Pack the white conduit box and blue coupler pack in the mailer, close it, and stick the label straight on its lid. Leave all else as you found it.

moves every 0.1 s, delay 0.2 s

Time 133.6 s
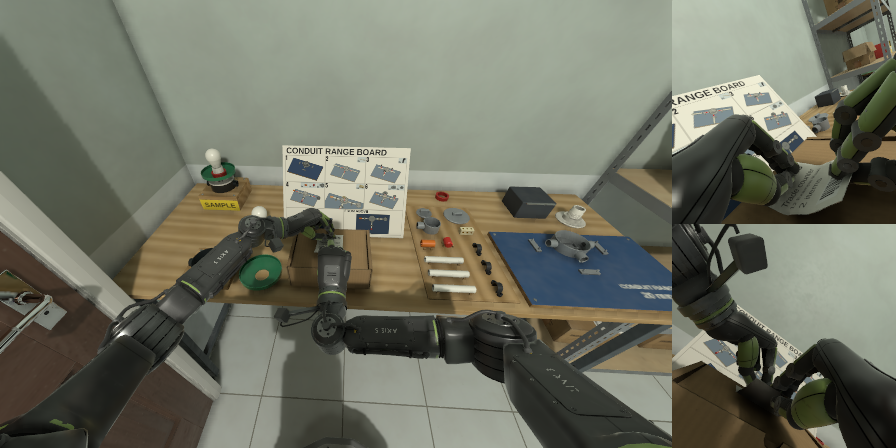C541 R495623357502550587502413550000t515540624i525550626m507550625r490543556l478541551e567606288 L495629376566575510442558443000t514457623i524451625m507450626r490458560l478460555e420605290

Lt501495499
L501506499
Li499505498
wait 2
Rt501510497i497494498m499497499
Rt499500500i500499500m500499500
Rt500498500i501503500m500502500
Rt500496500i500503500m501504500
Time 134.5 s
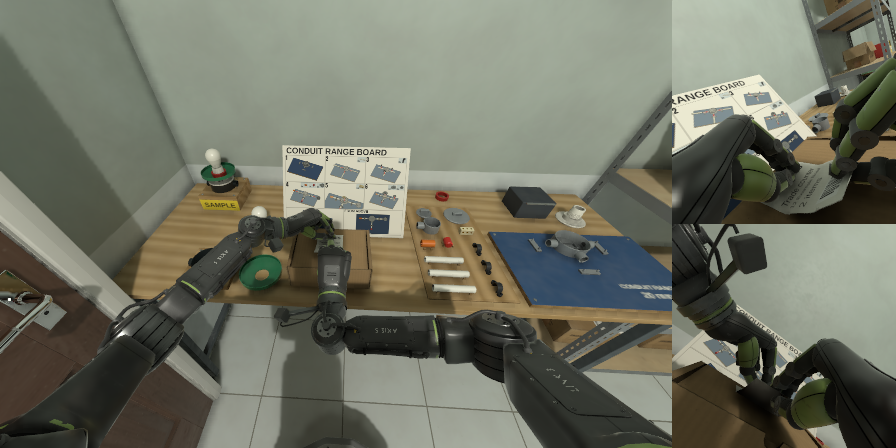C541 R495623357503550587502413550000t516540624i525550626m507551625r490543556l478541551e567606288 L494630376565575510442558443000t515456623i525451625m507449626r490458560l478460555e420605290

Rt500492500i501511500m500511500r500499502l500499502
Rt500491499i500510498r500500504l500499504
Rt500492499i499509499m499506500r500499504l500499503
Rt500495500i499505500r500497504l501499505
Rt500497500r500498504
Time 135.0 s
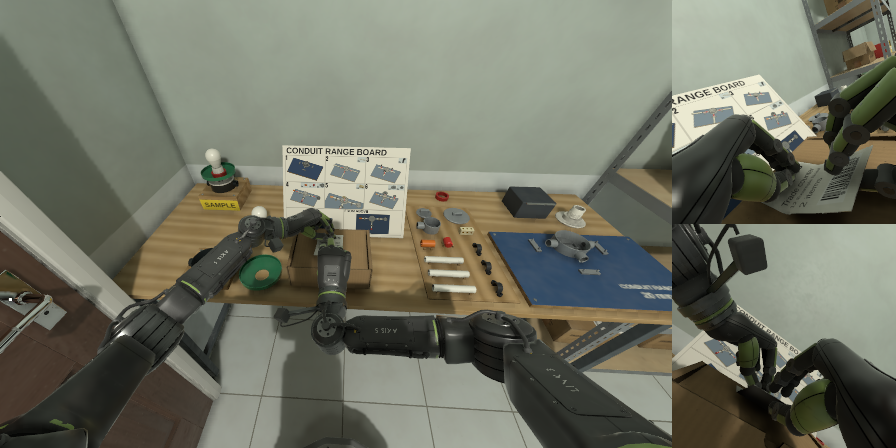C541 R494623357502550586502413550012t515531624i525557625m507560625r490542558l478541553e567606288 L495630376565575510442558443000t515456623i525451625m507449626r490458560l478460555e420605290

R501498498t500499500r500498504l501499504
R501497499t500501500r500500502l500500502
R501496498r500500502
R501496497t500502500
R501497494t500503500r500500502e500498502
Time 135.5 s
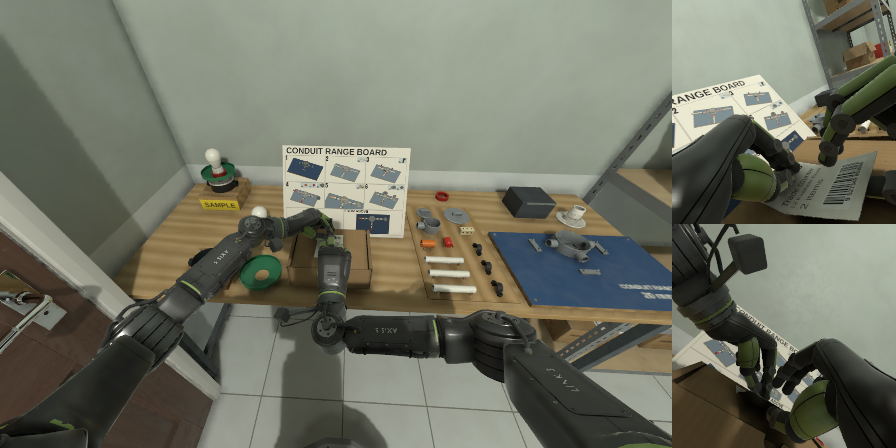C541 R495623357502550587502413550020t515526624i524561625m507561625r490540564l479539559e567606288 L495630375565575510442558443000t515456623i525451625m507449626r490458560l478460555e420605290

R500497491
R500497488t499503499
R500497484t499503499
R501498484
R501498486
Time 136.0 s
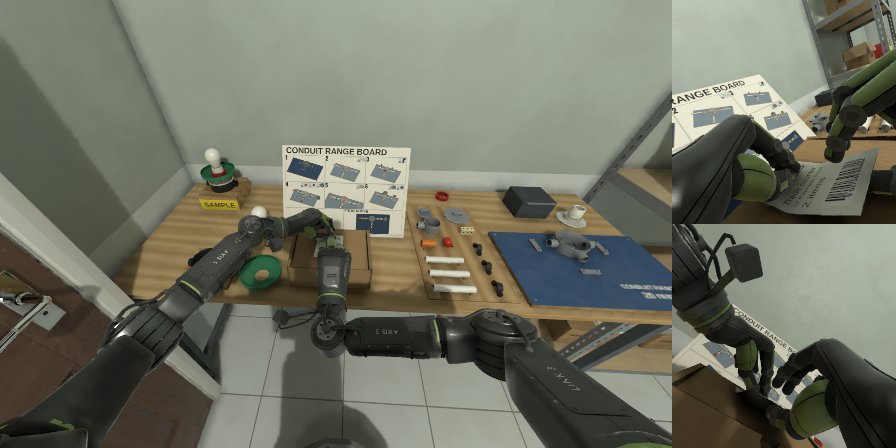C541 R494622354502550587502413550018t515529625i524561625m507561625r490540566l478539559e568606288 L495630375565575510442558443000t515455623i525450625m507448627r490458560l478460555e420605289

R501498488t500501500
R501498491
hold
R500499499
Rt500499500 L501506498
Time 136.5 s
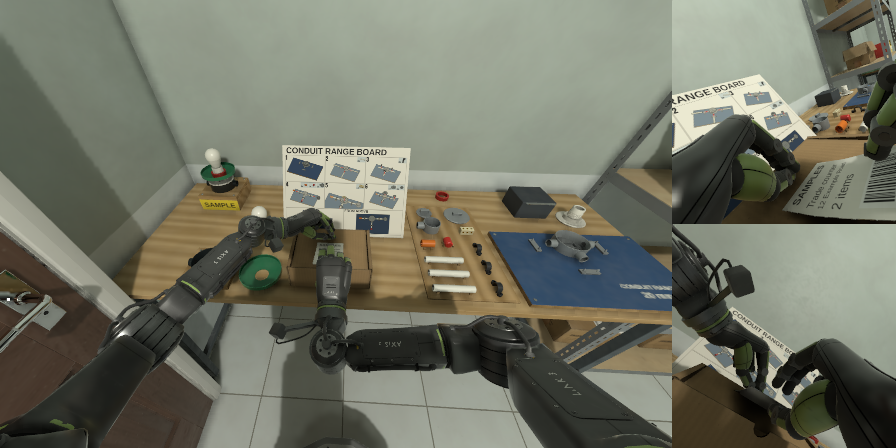C541 R494621347502550586502414550016t515531624i524561625m507561625r490540566l478539559e569608287 L495630376565575510442558443000t515456623i525451625m507448627r490458560l478460555e420605290

hold
Rt500499501
Rt500504500i500495500m500496500 L501500498
L501490497
Rt500506500i500494500m500496500 L496480497
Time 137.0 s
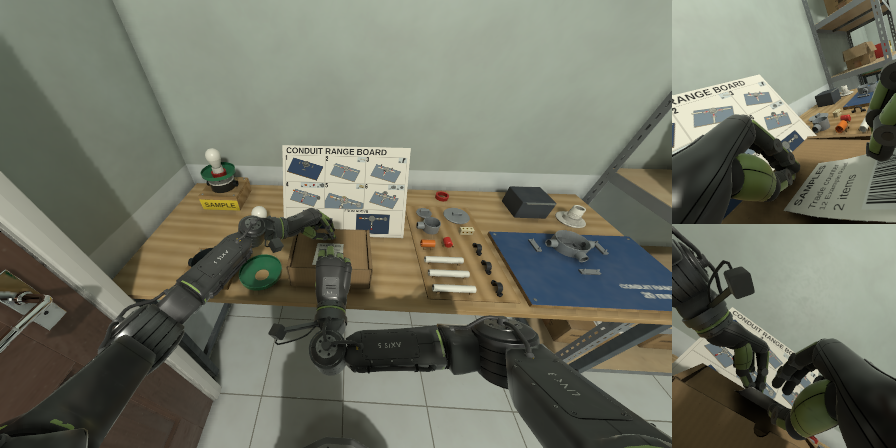C541 R494621347502550586502413550016t515530624i524561625m507561625r490540566l478539559e569608287 L495630376566575510442558443000t515456623i525451625m507448627r490458560l478460555e420605290

Ri500494500m500495500 L487474499t501497499i498502499m499503497
Rt500504500i500494500 L476478499
Rt500505500m500495500 L467483500t501494498i498503499m499504497
Rt500505500m500496500 L464489500t502492497i498505498m500506497r500500498l500499498
Rt500505500 L467494500t502492497r499500497l501499498
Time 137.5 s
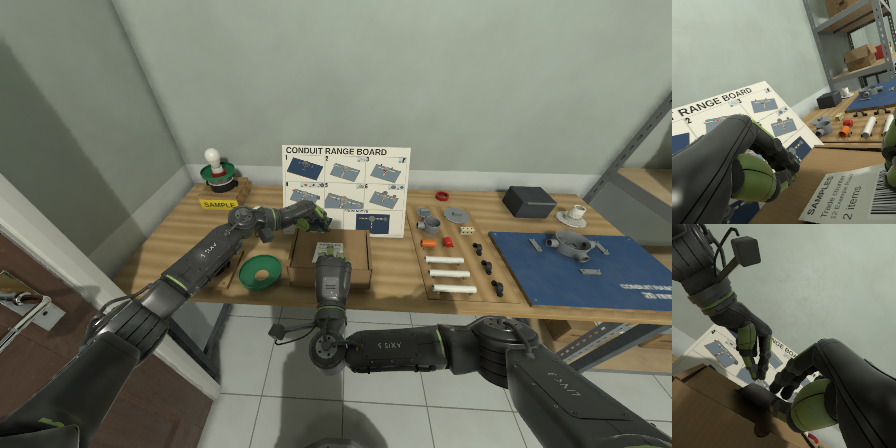C541 R494621347502550586502413550002t515536624i524553626m507554625r490540566l478539559e568608286 L489621375565576510442557442000t514456623i524450625m506449626r490458560l478460555e413601289

R502488503499500500500t501503499i499496499m499499499r500500499e502492506 L477497500l501499498
R504470509496499500500t501507497i498494498m499497498r500501498l501500498e506483512 L487498500t501500500i500502499m500503498r500499497l500499498
R505461520494499500500t501511495i498492497m499495497r500500497e507478515 L495498499r500499500l500500499
R504466532494499500500i498494497r500500497l501500497e504478515 Lm499503499r500500501l500500501
R504480535t502512496m500494497r500500497e500483511 Lr500501503l501501502
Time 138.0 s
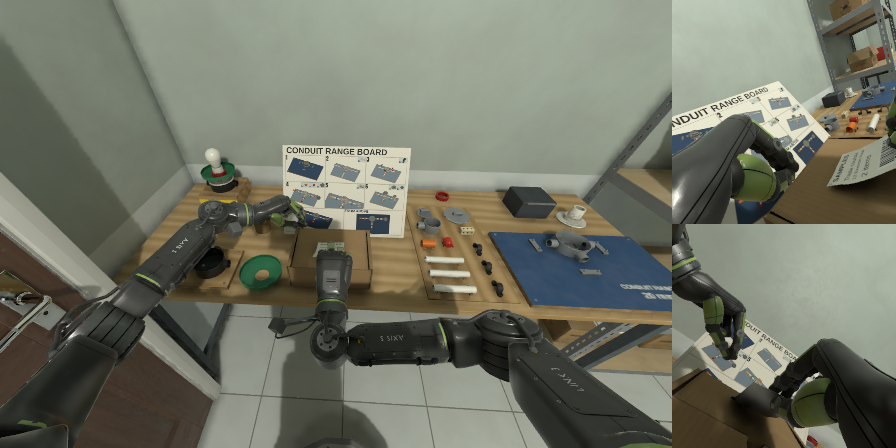C541 R495615349502552585501415552000t515539625i524551626m506553625r490540565l479539559e570604289 L474618376565575510442558442000t515456623i523449626m507448626r490458557l478459552e407599287

R503496528499500500500r500500497l500500498e498491506 Lt501499499l501501502
R501505517i499494498r500500497l500500498 L502499499
R501507506r500500497l500500498 L504499498l500500501
R501508496r500500497l500501498 L507499498t501499500m500502499
R501511488 L510500498
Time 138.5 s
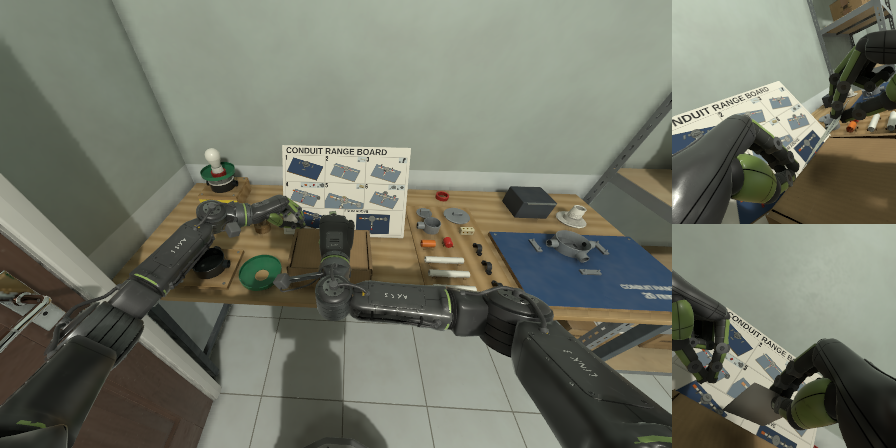C542 R496608363502557582501418557000t515540624i524550625m507552625r490540561l479540555e570597293 L473619375565575510442557442000t515457623i524450625m506449626r490459560l479460554e407599287

R500514485r500501498l500501498 L514501498i500501500
R500517486 L518503498
R501519488e498509494 L521506498
R501520490r499501499l500501499e498507495 L521509499i499502499
R501518493 L519509499
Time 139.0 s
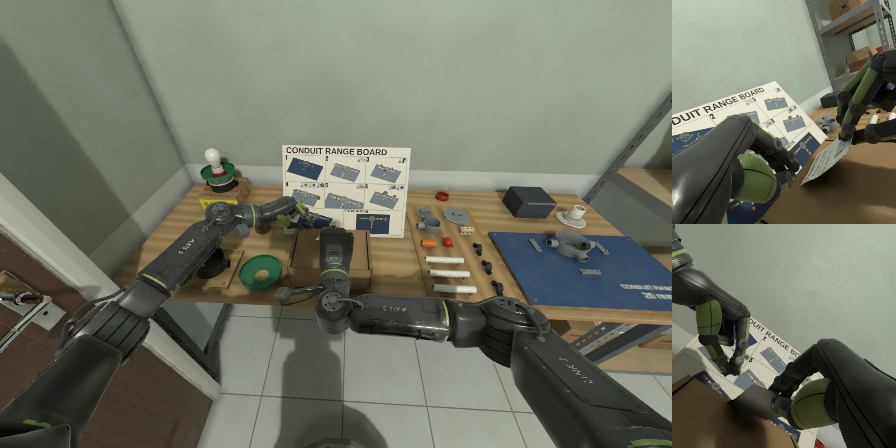C541 R495615359502557582501418557000t515539624i525549625m507552625r490540557l478541552e570602291 L479620375565575510442558443000t515457623i524449626m506449626r490459560l478460555e409600288

R500515495 L515509498
R500510497r500502499 L510508498
R500504498 L505507498
R501500499 L503504499
hold
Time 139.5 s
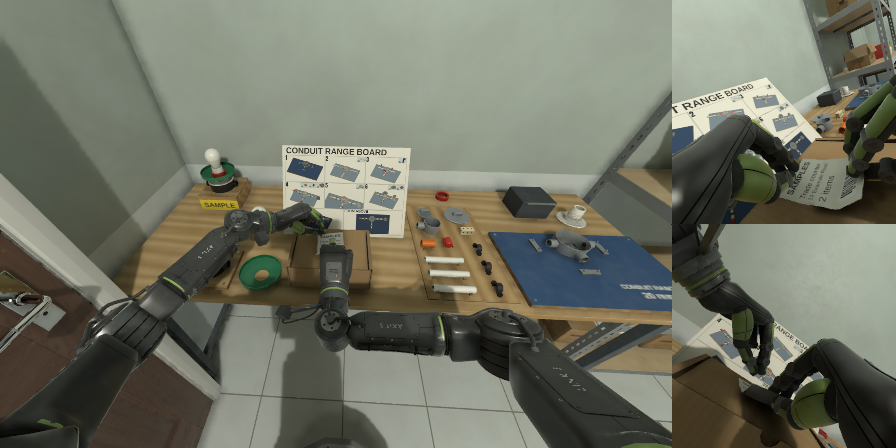C541 R495624356502557582501418557000t515539624i525549625m507552625r490542556l478542551e569605288 L488625375565575510442557443000t515457623i524450625m506449626r490459560l478460555e414603289

R501499499 L501499499
hold
hold
R501497499500500503500
R501496499500501506500
R501497499500503506500
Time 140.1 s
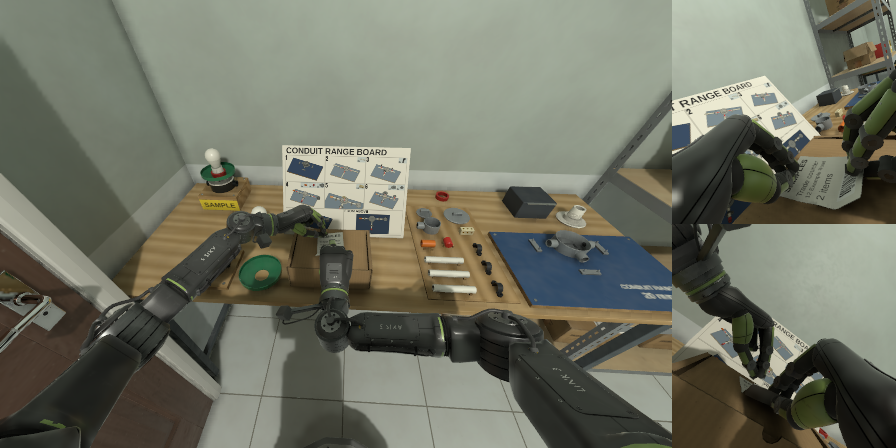C541 R495625356502557582501418557000t515539624i525549625m507552625r490543556l478542551e569606288 L488627375565575510442557442000t515457623i524450625m506449626r490459560l478460555e415603289

R501498499500505504500
R500499499500505502500
R500500499500504501500
R501501499
R501502499501501500500
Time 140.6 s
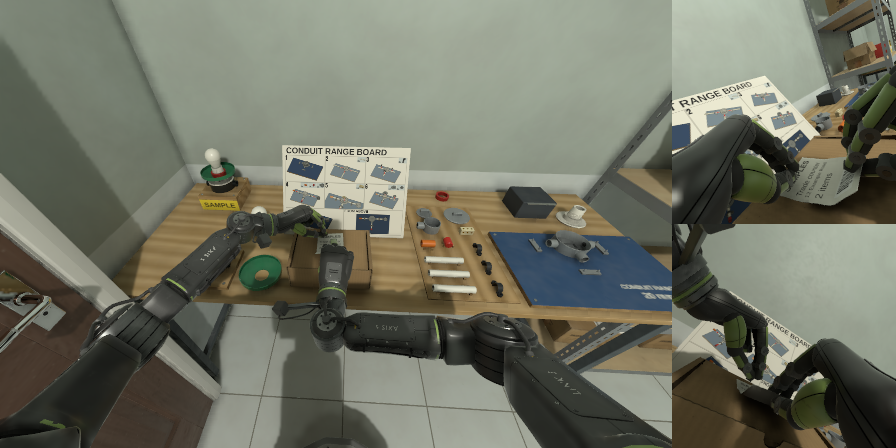C541 R495624356502557582511418557000t515539624i524549625m507552625r490543556l478542551e567607287 L488627375565575510442557442000t515457623i524450625m506449626r490459560l478460555e415603289

hold
hold
Lm500502498
hold
hold
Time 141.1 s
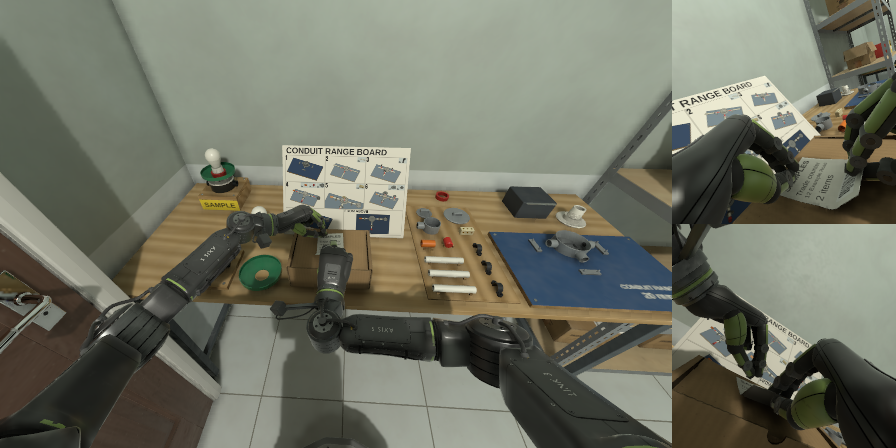C541 R495625356503557582512418556000t515539624i524549625m507552625r490543556l478542551e566608286 L488627375565575510442557442000t515457623i524450625m506449626r490459560l478460555e415603289

R500498499500501501500
R499496499500502502500
R498497498500504502500
R497499498500505501500
R497500498e491500502
R499501499e497498502
Ri498496499m499493497
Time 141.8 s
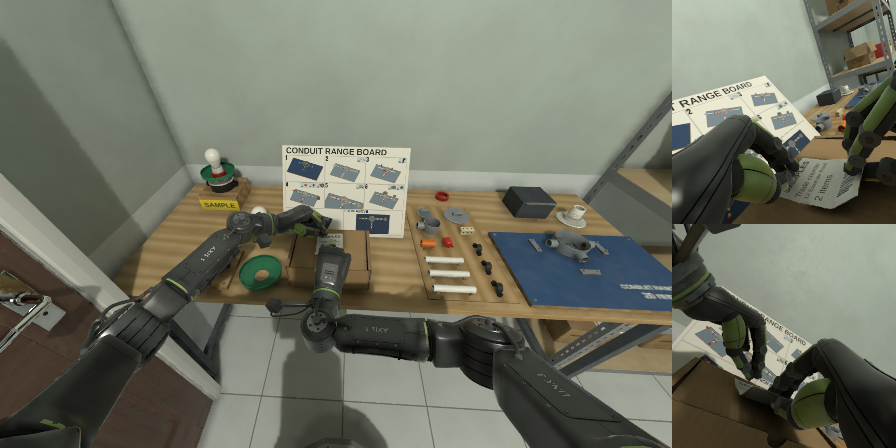C541 R494624356506557582517419556000t515539624i524549625m507552625r490543556l478542551e562609286 L488627375565575510442557442000t515457623i524450625m506449625r490459560l478460555e415603289

hold
hold
R501499499 L488499498
L476500498
L475502498
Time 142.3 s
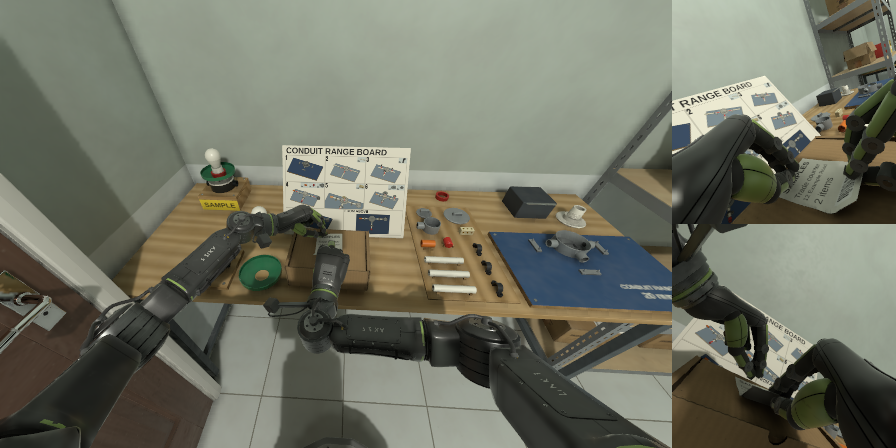C541 R494625356507557582517418555000t515539624i524549625m507552625r490543556l478542551e561609287 L488627375565575510442557442000t515457623i524450625m506449625r490459560l478460555e415603289

L481505498
L491507499
R502499499500500501500 L498508499
R502496499 L501505499
R501494499500501501500 L501503499t501498499i499503499m500503499r500500501
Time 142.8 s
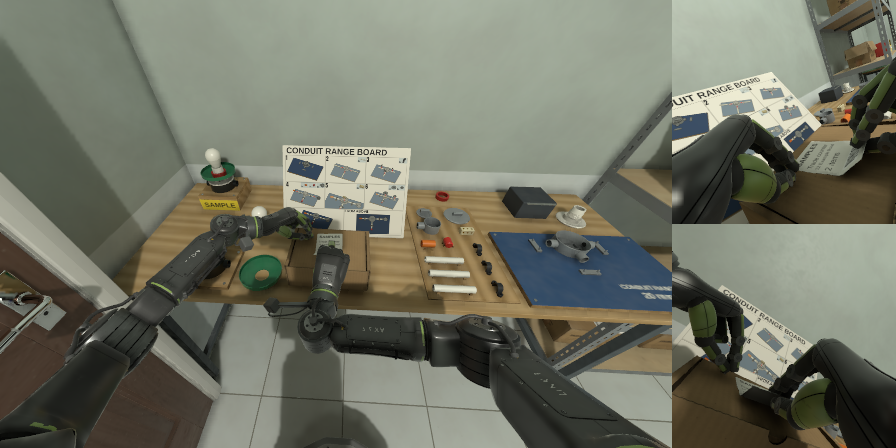C541 R494625356507557582517418555000t515539624i524549625m507552625r490543556l478542551e562609287 L478629375565575510442558442000t515457623i524450625m506449625r490459560l478460555e411603286

R499494499500502501500 Lt501497499i499506498m499507498
R498497499500504501500 Lr500500499
R497499498500504501500 Lt501496499r500500499
R497501498500503501500 Lt501495499m500506498
R498503499 Li498504499
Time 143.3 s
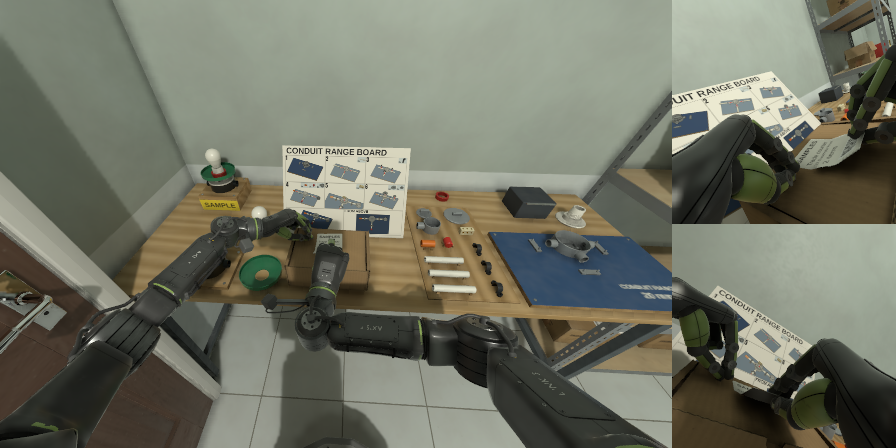C541 R494623356508557582520419555000t514539624i523549625m507552625r490543556l478542551e560609287 L478630375565575510442558443000t515457623i525451625m506449626r490459560l478460555e412604287

R500505500t503512496i499497499m498492496
L502504498
R500500499 L502504498i498505498
hold
hold
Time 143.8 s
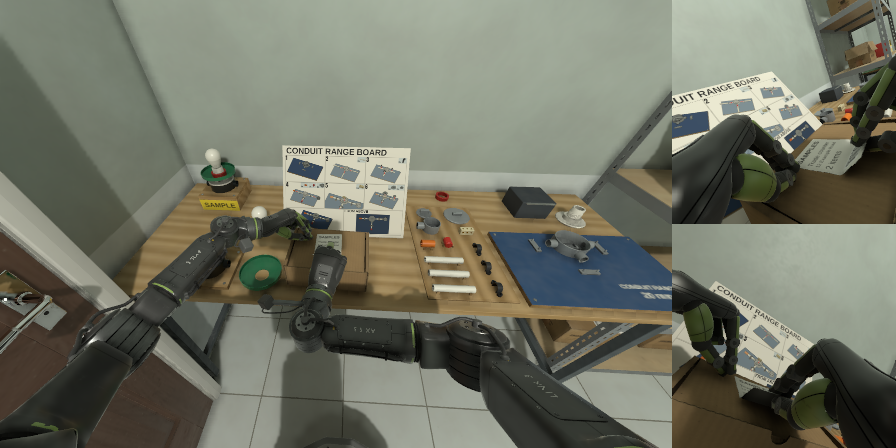C541 R493625356510557581522419554000t514539624i523549625m506552626r490543556l478542551e557610286 L478630375565575510442558443000t515457624i524451625m506450626r490459560l478460555e412604287

L503498497
L506492495
L517490491t501497499i499503499m500502498
R502498499501501500500 L528491485i499502499r500500501e501506496
L532497481t501495499m499503498
